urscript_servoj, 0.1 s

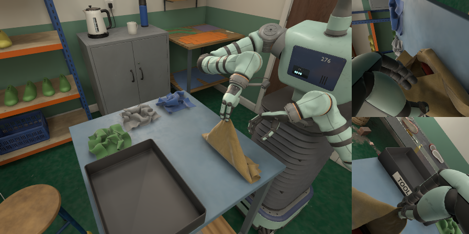R joints 69 39 -47 121 71 -113 98, 508 -35 161, 16 4 -99, 95 28 17, 0, tips 13 35 105, 19 41 105, 4 39 106. L joints 34 29 -35 140 51 -97 -3, 426 47 107, 71 8 -70, -11 99 0, 30, tips 12 -18 104, 18 -61 105, 4 -61 105. Torso joints 201. Base. Camera 935 335 576, -41 -68 -60, -85 52 -1
servoj([1.2100, 0.6732, -0.8218, 2.1040, 1.2417, -1.9656, 1.7078]) # right
rq_move(255) # right
set_thumb([0.013, 0.035, 0.105]) # right
set_index([0.019, 0.041, 0.105]) # right
set_middle([0.004, 0.039, 0.106]) # right
servoj([0.5975, 0.5029, -0.6133, 2.4362, 0.8903, -1.6976, -0.0443]) # left
rq_move(159) # left
set_thumb([0.012, -0.018, 0.104]) # left
set_index([0.018, -0.061, 0.105]) # left
set_middle([0.004, -0.061, 0.105]) # left
set_torso([0.201])
set_base([0.000, 0.000, 0.0000])

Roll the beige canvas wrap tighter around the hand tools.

servoj([1.2100, 0.6737, -0.8210, 2.1051, 1.2419, -1.9655, 1.7080]) # right
rq_move(254) # right
set_thumb([0.015, 0.059, 0.095]) # right
set_index([0.015, 0.025, 0.098]) # right
set_middle([0.004, 0.031, 0.102]) # right
servoj([0.6116, 0.4268, -0.6963, 2.3758, 0.7130, -1.6502, -0.0671]) # left
